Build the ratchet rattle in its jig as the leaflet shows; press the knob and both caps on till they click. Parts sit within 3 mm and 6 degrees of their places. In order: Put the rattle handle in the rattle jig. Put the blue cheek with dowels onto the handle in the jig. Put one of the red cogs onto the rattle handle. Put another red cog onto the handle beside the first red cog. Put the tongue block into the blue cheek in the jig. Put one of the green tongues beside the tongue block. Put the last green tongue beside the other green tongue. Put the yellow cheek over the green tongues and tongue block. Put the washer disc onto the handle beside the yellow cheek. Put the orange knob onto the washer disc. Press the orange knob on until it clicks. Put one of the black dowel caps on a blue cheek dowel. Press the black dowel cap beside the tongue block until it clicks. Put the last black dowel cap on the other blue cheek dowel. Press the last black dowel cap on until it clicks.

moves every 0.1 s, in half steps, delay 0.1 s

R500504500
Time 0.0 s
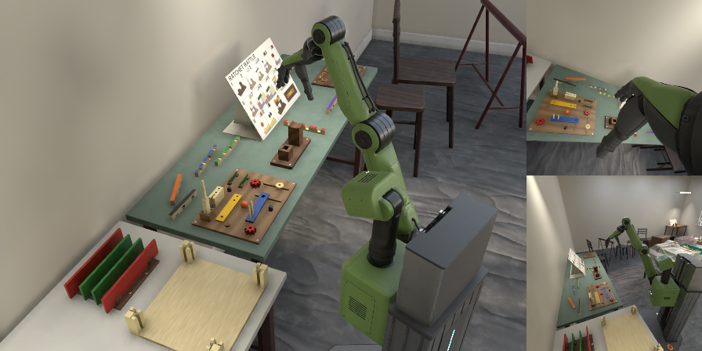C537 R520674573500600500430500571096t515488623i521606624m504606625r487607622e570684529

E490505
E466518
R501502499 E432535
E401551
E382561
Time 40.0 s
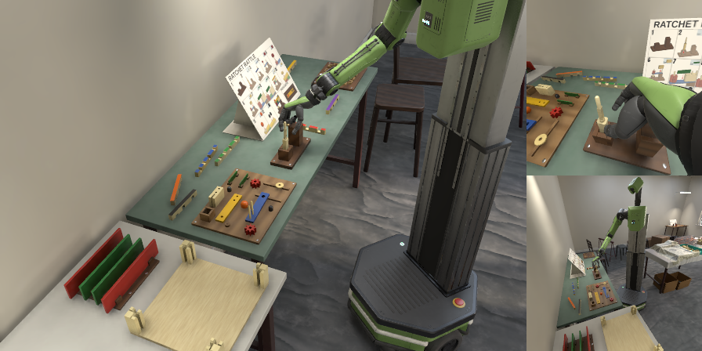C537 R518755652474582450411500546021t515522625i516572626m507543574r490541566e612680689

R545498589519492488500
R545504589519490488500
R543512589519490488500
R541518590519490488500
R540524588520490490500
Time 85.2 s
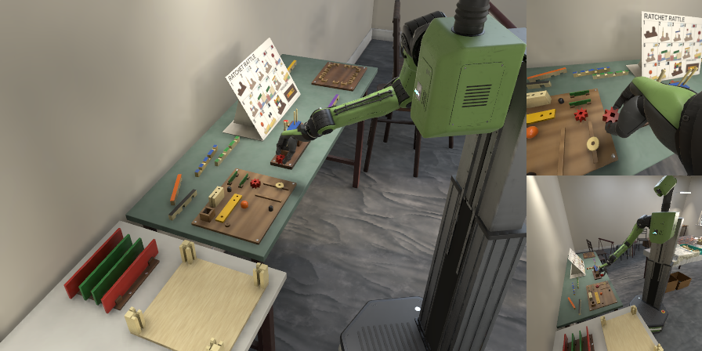C537 R510759613460589478452501588013t515527624i515565625m506545563r490543556e612696609

R507416535506536498500
R510422533507536500500
R511436534508536501500
R508452537506536501500
R508466540504538502500
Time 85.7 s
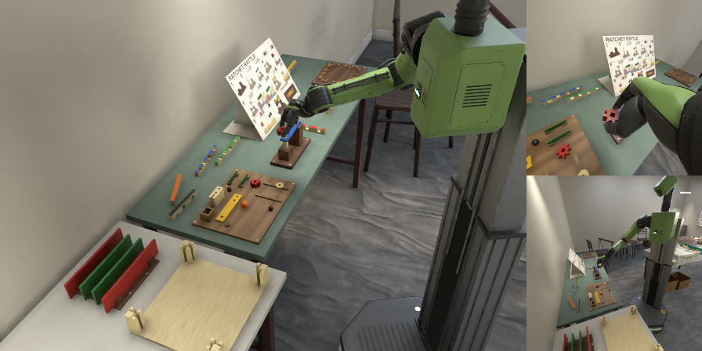C537 R512738624457590496484496599013t515527624i515565625m506545563r490543556e609687619

R505478539501538502500
R505490539501536502500
R505496539500536500500
R505500539500536500500
R505502536500534500500
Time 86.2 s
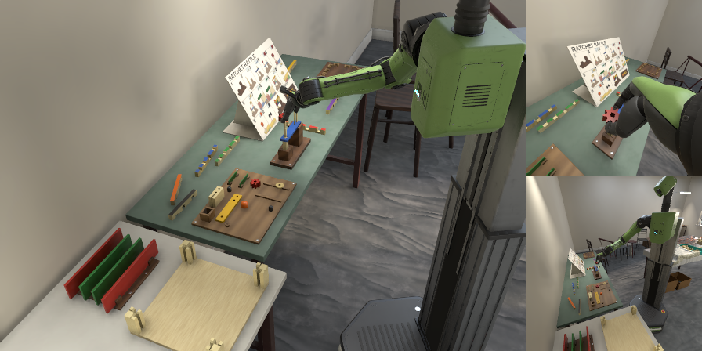C537 R514732635457589513519495598013t515527624i515565625m506545563r490543556e602687619

R504504532500530500500
R505508526497526500500
R503520518497518500500
R503530513496512501500t499508498
R500530507
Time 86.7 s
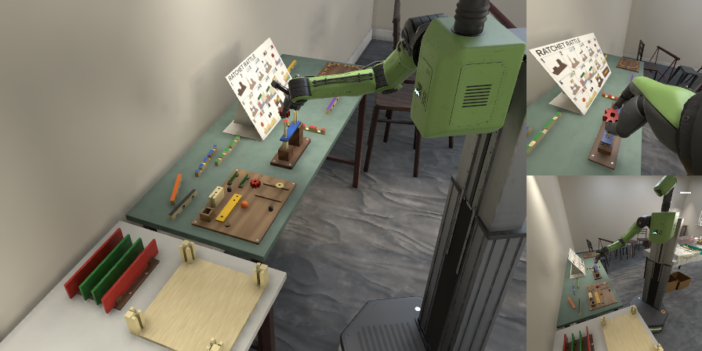C537 R515734643462590522543497590013t515527624i515565625m506545563r490543556e596690616

R500524503497500500500
R500514500
hold
hold
R499510498498502501500
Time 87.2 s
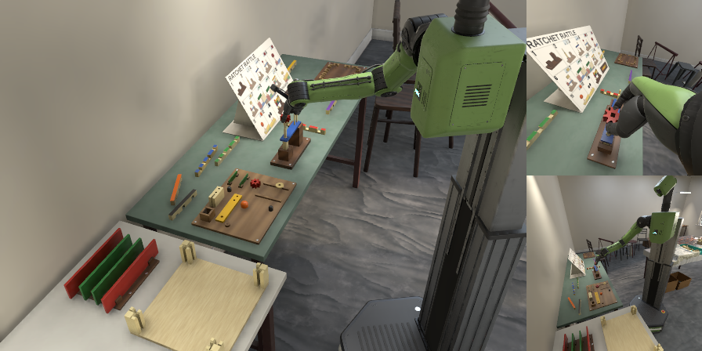C537 R515738644462590520545499589013t514528624i515565625m506545563r490543556e596691615

R498516501t502508498
R498516501497502500500
R499512498
R499510498
R502508499
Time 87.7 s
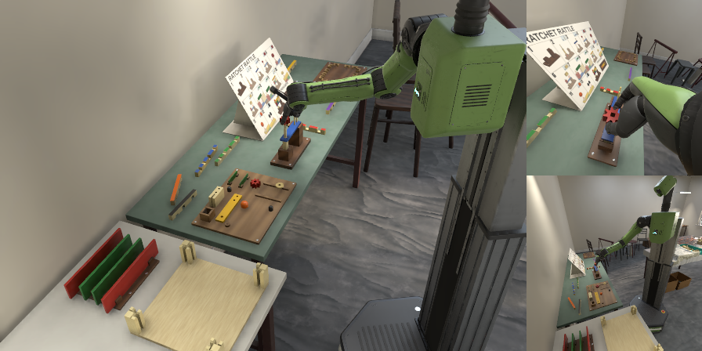C537 R515741645462591519546500589013t515528624i515565625m506545563r490543556e595692613

hold
hold
hold
R499508498
R499520498e500518500
R499536498e500536500
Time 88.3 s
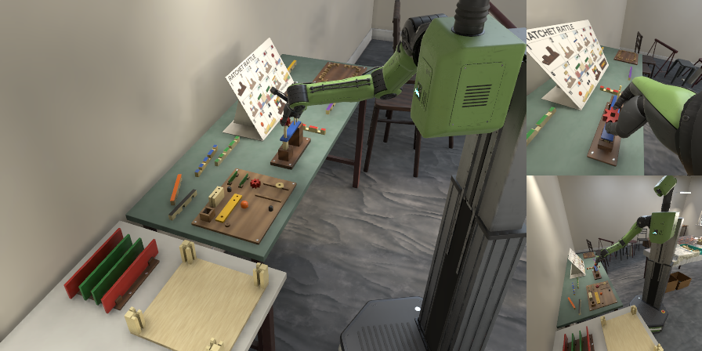C537 R515743645462591519546501589013t515528624i515565625m506545563r490543556e595692613

R499550498e500546500
R497554500e499546498
R499552498e499546498
R499540498e500542500
R499524498e498524501
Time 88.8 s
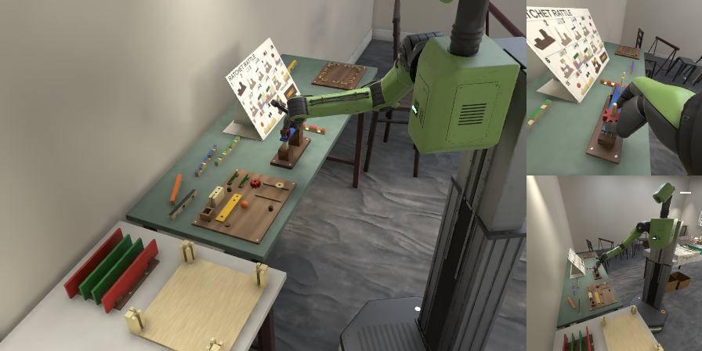C537 R515755645462591519546501589013t515528624i515565625m506545563r490543556e595704613

R499510498
hold
hold
hold
hold
Rt500504499i500496499
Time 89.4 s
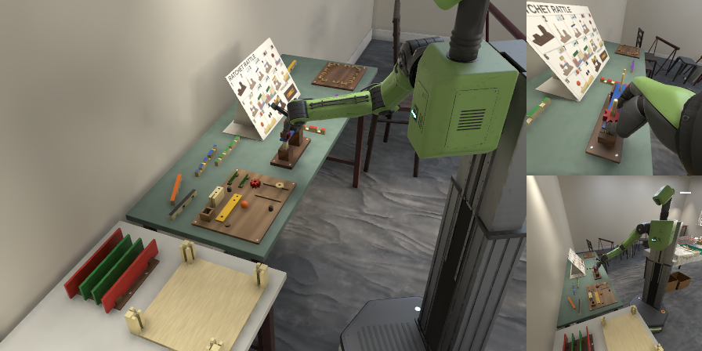C537 R515757645462591519546500589013t515528624i515565625m506545563r490543556e595707613

Rt500501500i500500501
Rt500499500i500502500
Rt500497500i500503500
Rt500496500i500504499
Rt500492500i500508500m500499503r500499503
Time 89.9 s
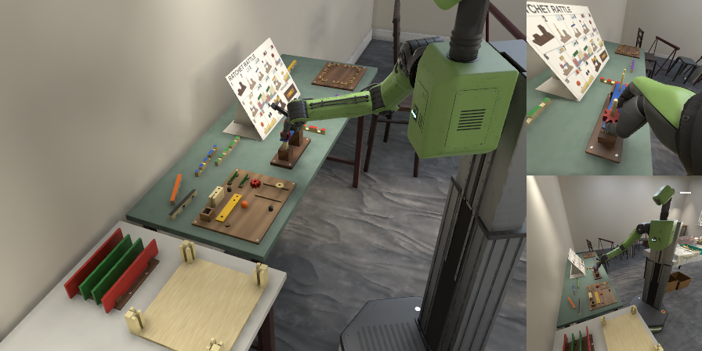C537 R515757644462591519546500589015t515526624i515568625m506545563r490543556e595707613

Rm500499506r500499505
Rr500499505
Rm500500506r500499506
Rm500500506r500499505
R502490499r500499505
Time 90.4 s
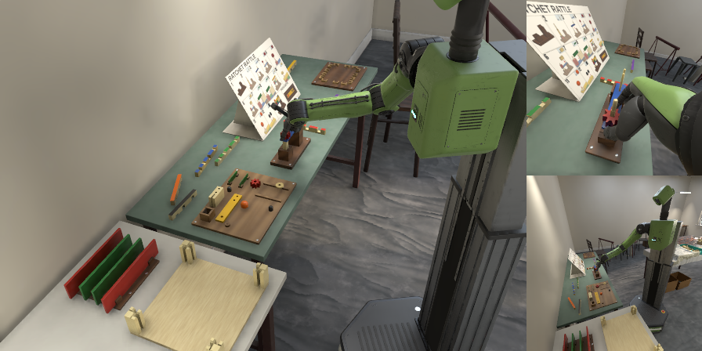C537 R515757645462591519546500589026t515518624i515575625m506544569r490541561e595707613

R505470496506502501500
R506448495509502498500m500500501
R505430494510502497500
R496430485509494498500
R484446469506480501500
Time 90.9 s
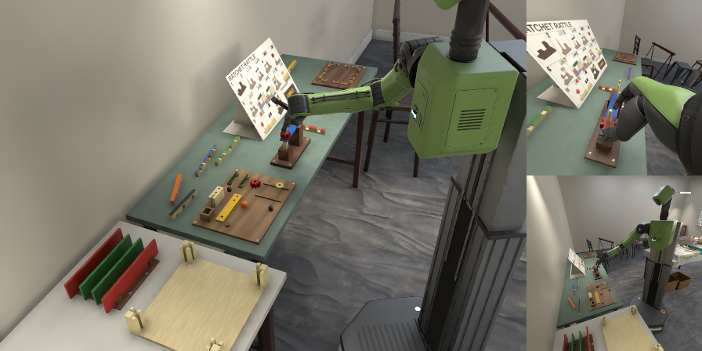C537 R516746644463590524547495588027t515518624i515576625m506543574r490540566e595704617

R477468457502470503500
R473486455498466504500
R472500454498466504500
R472508454496464505500
R469512453496464505500
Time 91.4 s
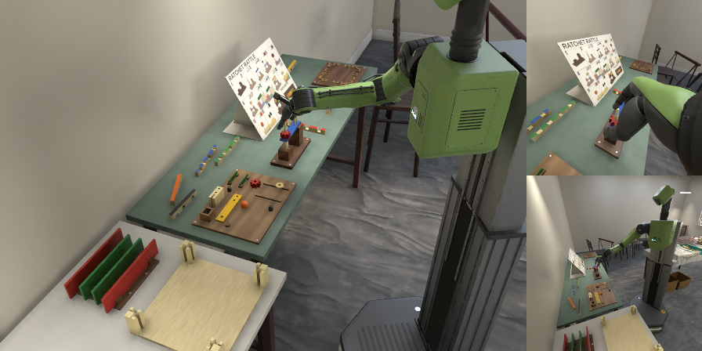C537 R511738635457589518527494596027t515518624i515576625m506543574r490540566e597703618

R469516453496464505500
R469522453496464505500
R470532455495464506500
R470540455495466506500
R470544455495466506500
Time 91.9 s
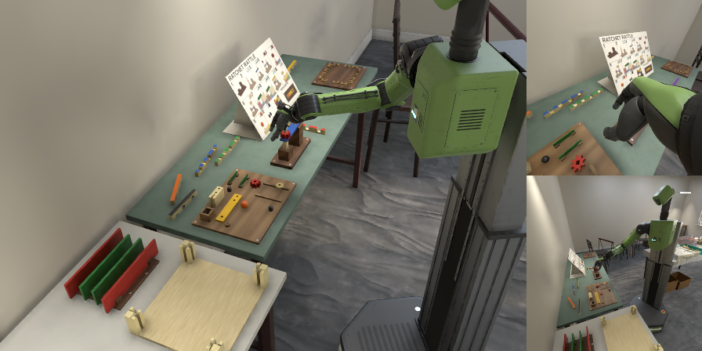C537 R502742621450586497490498600027t515518624i515576625m506543574r490540566e601705616

R472544454495466509500
R475544451496466511500
R480540455497468512500
R484534459499474511500
R491522472499482508500
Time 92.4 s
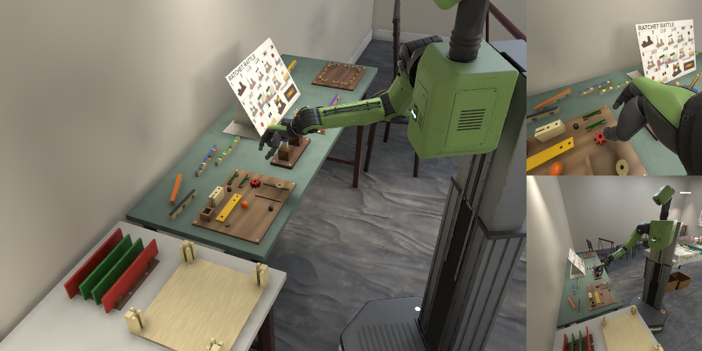C537 R495752608447582477460499592027t515518624i515576625m506543574r490540566e604712609

R496510485
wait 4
R502504499
hold
hold
R500502500
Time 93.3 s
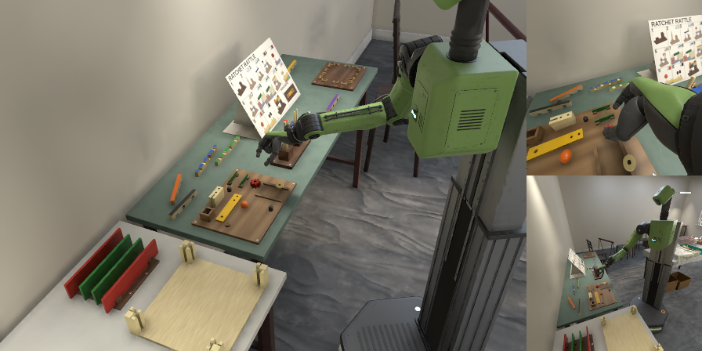C537 R493755604446580473453499588027t515518624i515576625m506543574r490540566e605713607

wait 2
R502506499
R502520499e501516502
R500538500e501536502
R499550498e500546500
R499554498e500548497
R500552497e500546497
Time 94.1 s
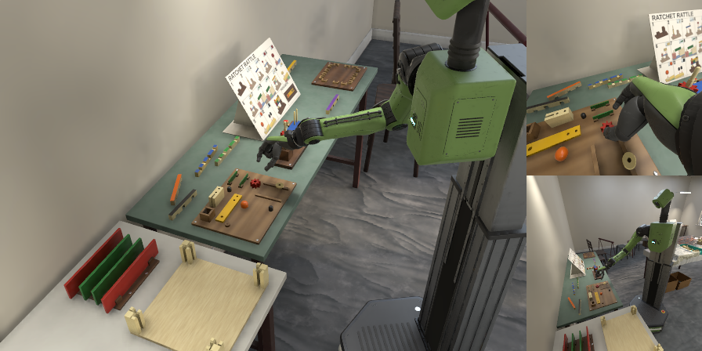C537 R493762604446580473453499588027t515518624i515576625m506543574r490540566e605720607

R502542499e501542502
R502528499e501530504
hold
hold
hold
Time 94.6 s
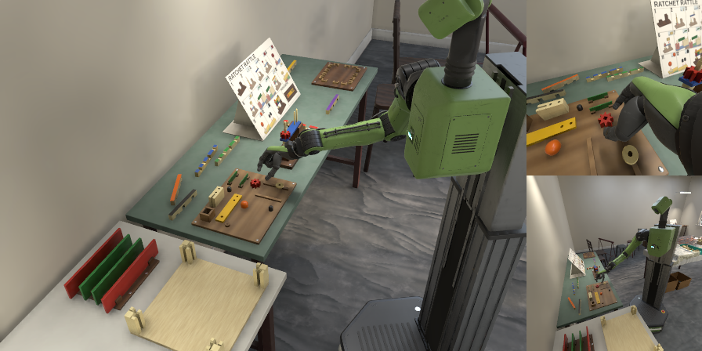C537 R494771604446580473453498588027t515518624i515576625m506543574r490540566e605729607

hold
hold
hold
R500504500502500499500
hold
hold
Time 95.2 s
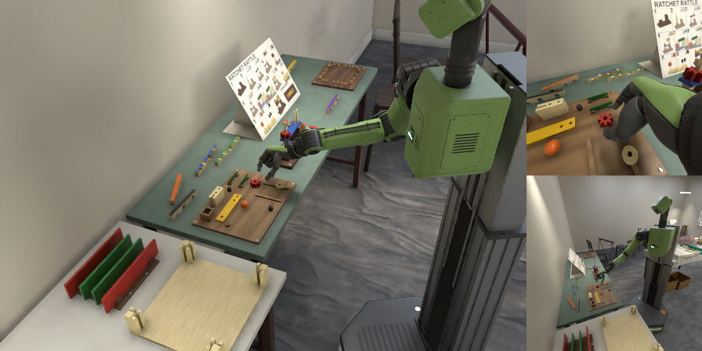C537 R494771604446580473453498588027t515518624i515576625m506543574r490540566e605729607

R486514501
R474526502
R471530502498500501500
R476530501
R483530501
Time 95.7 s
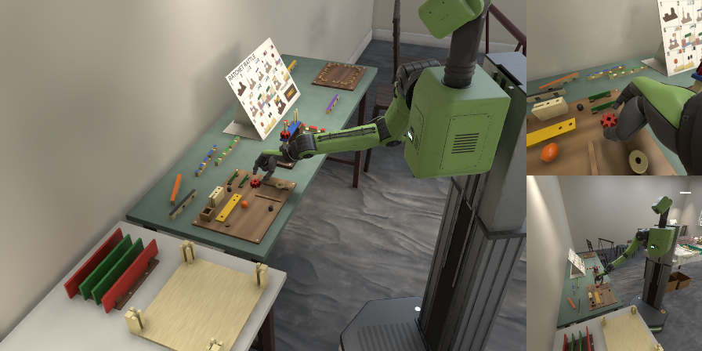C537 R489775605446580473453499588027t515518624i515576625m506543574r490540566e601732603

R487528500499498498500
R492524499
R496520498
R499512498
hold
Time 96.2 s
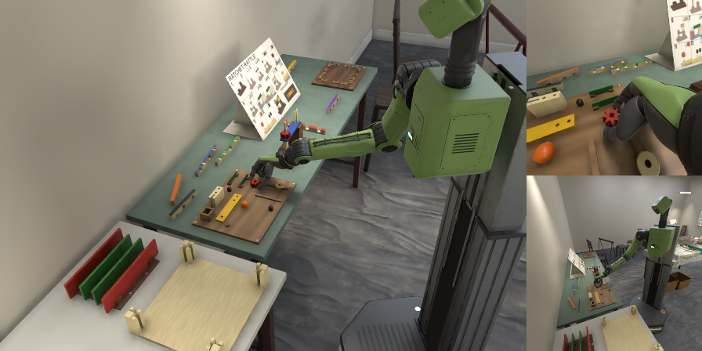C537 R486782604447580471452500588027t515518624i515576625m506543574r490540566e597734599

hold
Rt501504500i500496500
Ri500495500
Rt500504500i500495500
Rt500504500i500495500
Ri500495500
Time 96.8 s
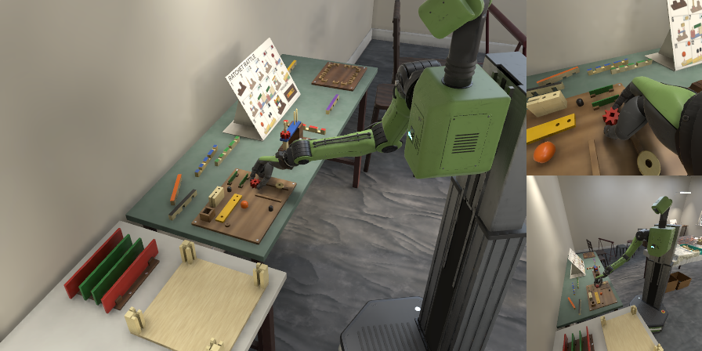C537 R486782604447580471452500588021t515521624i515571625m506543574r490540566e597734599

Rt500503500i500495500
Rt500503500i500495500
Rt500503500i500495500
Rt500502500i500497499
Rt500506499i501493498m500500498r500500498
Rt500508498i501492497m500500497r500500497
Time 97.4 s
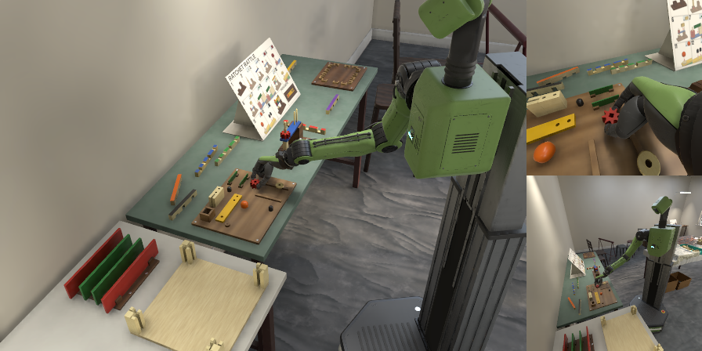C537 R486782604447580471452500588016t515524624i515566626m506543574r490540566e597734599

Rt501510498i501491498
Ri501492498m500500497r500500497
Rm500500497r500500497
Rm500500497
R500500500m500500497r500500497
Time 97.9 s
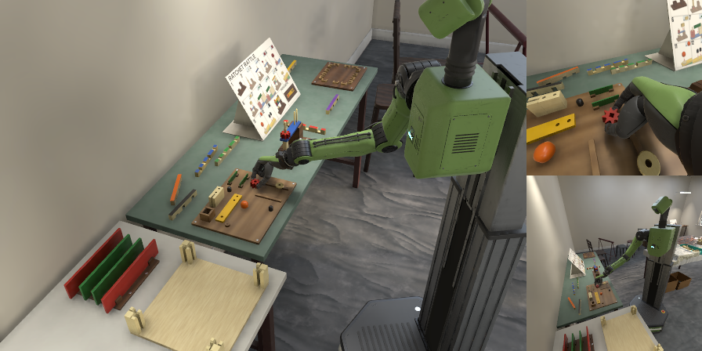C537 R486782604447580471452500588014t515525624i516564625m506544570r490540562e597734599

R500488500
R500472500501502502500m500500497r500501497
R500456500502502503500
R500450497504502502500m500500497r500501498
R500468497
